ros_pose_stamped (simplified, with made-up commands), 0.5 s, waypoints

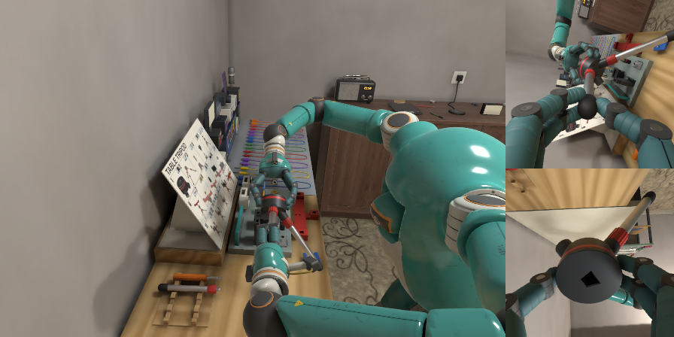R 448 8 253, -3 90 -43, -100 -3 0, 56, tips 0 -39 145, 12 35 146, -12 34 146. L 450 205 294, 0 -98 -21, -21 20 -96, 9, tips 0 14 144, 12 -12 146, -12 -13 146. Base. Camera 453 751 747, 6 -88 -47, -100 -8 1
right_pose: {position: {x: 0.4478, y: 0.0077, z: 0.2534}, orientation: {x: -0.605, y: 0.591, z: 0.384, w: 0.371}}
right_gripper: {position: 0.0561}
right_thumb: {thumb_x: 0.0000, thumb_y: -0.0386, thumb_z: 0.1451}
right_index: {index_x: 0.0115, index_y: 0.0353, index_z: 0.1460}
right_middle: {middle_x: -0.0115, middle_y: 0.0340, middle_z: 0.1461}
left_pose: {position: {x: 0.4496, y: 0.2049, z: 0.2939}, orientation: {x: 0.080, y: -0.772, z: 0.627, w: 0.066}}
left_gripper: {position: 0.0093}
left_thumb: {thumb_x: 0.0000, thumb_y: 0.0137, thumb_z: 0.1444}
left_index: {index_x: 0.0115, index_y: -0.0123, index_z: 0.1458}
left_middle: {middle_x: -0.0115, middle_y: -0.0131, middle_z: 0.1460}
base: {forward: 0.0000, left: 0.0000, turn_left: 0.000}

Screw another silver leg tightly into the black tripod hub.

right_pose: {position: {x: 0.4476, y: 0.0073, z: 0.2544}, orientation: {x: -0.604, y: 0.591, z: 0.385, w: 0.371}}
right_gripper: {position: 0.0412}
right_thumb: {thumb_x: 0.0000, thumb_y: -0.0002, thumb_z: 0.1324}
right_index: {index_x: 0.0115, index_y: 0.0042, index_z: 0.1364}
right_middle: {middle_x: -0.0115, middle_y: 0.0032, middle_z: 0.1364}
left_pose: {position: {x: 0.4522, y: 0.2048, z: 0.2952}, orientation: {x: -0.328, y: -0.703, z: 0.572, w: -0.267}}
left_gripper: {position: 0.0000}
left_thumb: {thumb_x: 0.0000, thumb_y: -0.0097, thumb_z: 0.1317}
left_index: {index_x: 0.0115, index_y: 0.0067, index_z: 0.1368}
left_middle: {middle_x: -0.0115, middle_y: 0.0061, middle_z: 0.1375}
base: {forward: 0.0000, left: -0.0001, turn_left: 0.000}
